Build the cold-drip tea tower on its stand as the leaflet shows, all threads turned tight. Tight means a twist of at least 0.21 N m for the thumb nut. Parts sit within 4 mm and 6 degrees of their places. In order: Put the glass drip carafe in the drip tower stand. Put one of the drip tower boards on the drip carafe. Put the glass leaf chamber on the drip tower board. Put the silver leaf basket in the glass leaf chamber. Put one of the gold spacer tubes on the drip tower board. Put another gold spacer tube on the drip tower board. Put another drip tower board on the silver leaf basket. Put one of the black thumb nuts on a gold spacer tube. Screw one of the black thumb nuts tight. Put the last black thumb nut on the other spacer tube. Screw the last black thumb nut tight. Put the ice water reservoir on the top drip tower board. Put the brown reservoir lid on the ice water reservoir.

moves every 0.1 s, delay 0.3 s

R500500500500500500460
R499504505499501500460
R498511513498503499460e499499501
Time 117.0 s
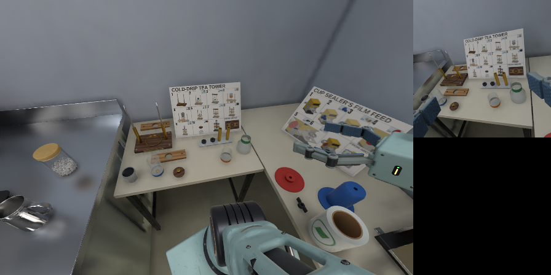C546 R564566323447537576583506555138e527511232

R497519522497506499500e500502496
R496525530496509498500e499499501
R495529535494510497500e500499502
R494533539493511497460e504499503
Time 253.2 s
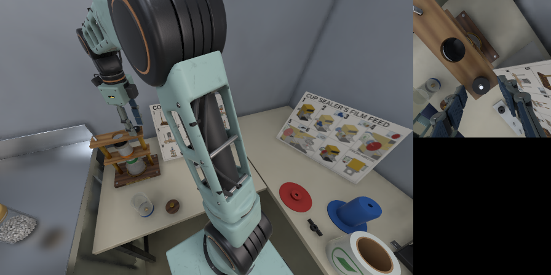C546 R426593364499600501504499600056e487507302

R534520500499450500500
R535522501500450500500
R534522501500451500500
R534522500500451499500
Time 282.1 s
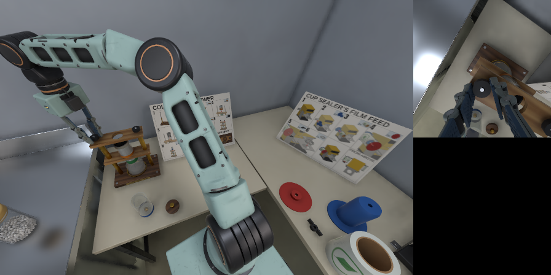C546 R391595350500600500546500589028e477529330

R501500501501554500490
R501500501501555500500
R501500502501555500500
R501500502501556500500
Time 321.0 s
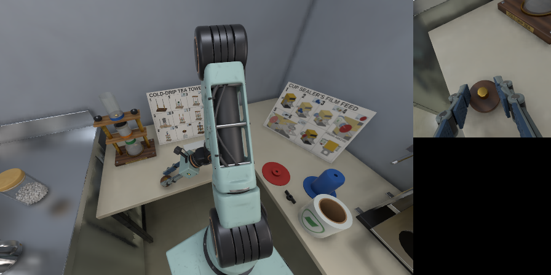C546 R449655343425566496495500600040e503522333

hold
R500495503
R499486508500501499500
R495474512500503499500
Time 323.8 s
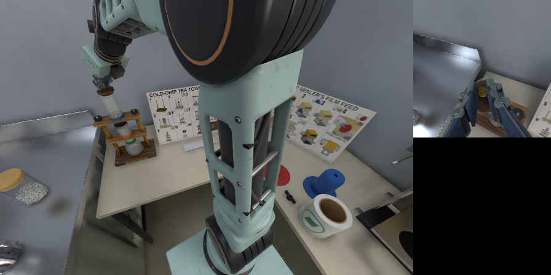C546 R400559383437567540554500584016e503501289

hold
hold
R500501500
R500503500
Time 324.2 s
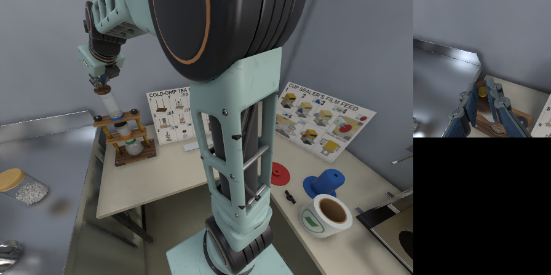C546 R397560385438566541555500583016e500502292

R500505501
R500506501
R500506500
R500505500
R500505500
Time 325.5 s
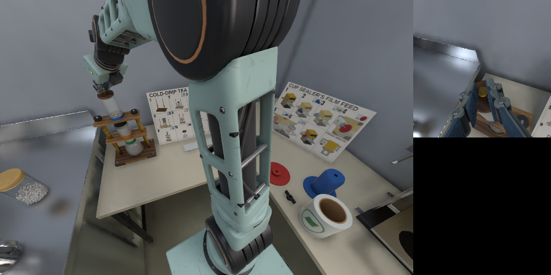C546 R397565385437566541555500583016e500502293

hold
R500501500500500500533
hold
hold
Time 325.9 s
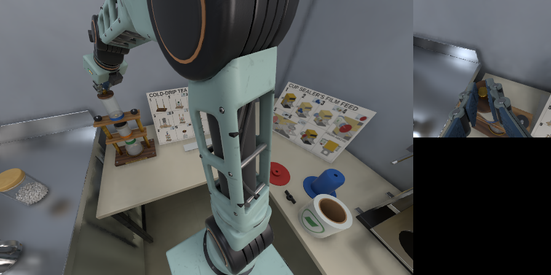C546 R397565385438566541555500583016e500502293

hold
hold
hold
R502495499
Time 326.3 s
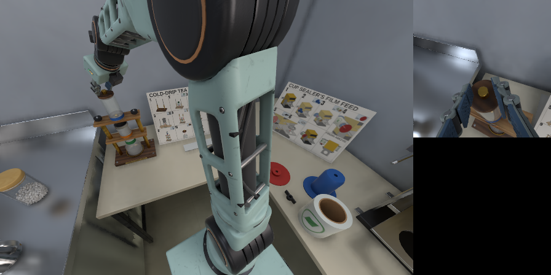C546 R397566385438566541555500583042e500502293

R505487496
R514482500500501500500
R525482509500504500500
R533487520500507500500
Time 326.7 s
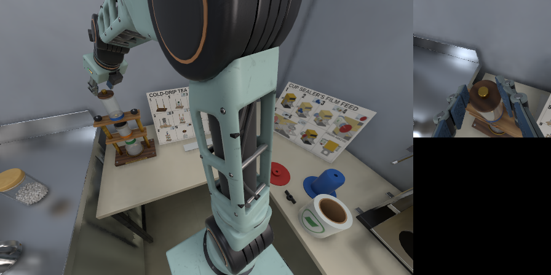C546 R397564385438566541555500583049e500502293

R536493526500508500500
R537498530500508500500
R536499529500508500500
R531499524500507500500
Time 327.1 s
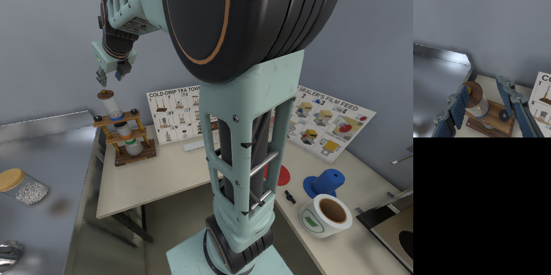C546 R409558390441566546561500579049e503501289

R524499518500506500500
R514499511
R506499505500502499500
R501500501
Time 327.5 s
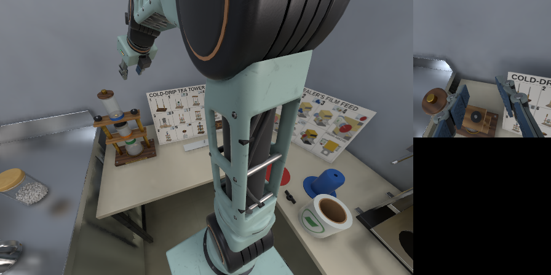C546 R423557402446566552569500572049e505501290

R499501499500500500500
hold
hold
hold
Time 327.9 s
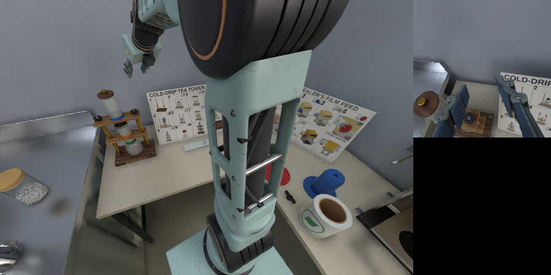C546 R426557404448567553571500570049e505501290

hold
hold
hold
hold
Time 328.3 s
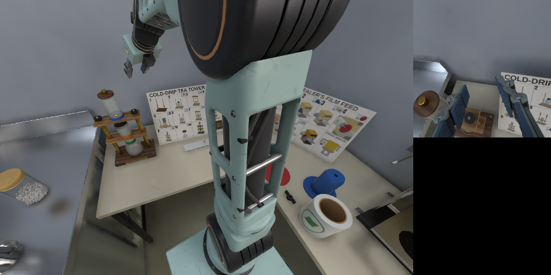C546 R425557404447567553571500570049e505501290

hold
hold
hold
hold
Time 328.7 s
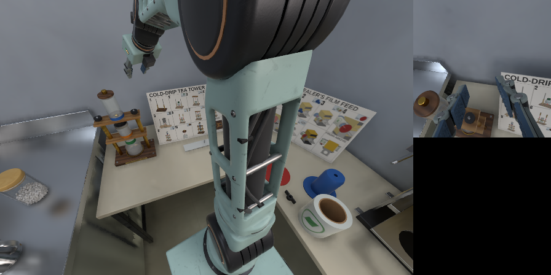C546 R425557404447567553571500570049e505501290

done
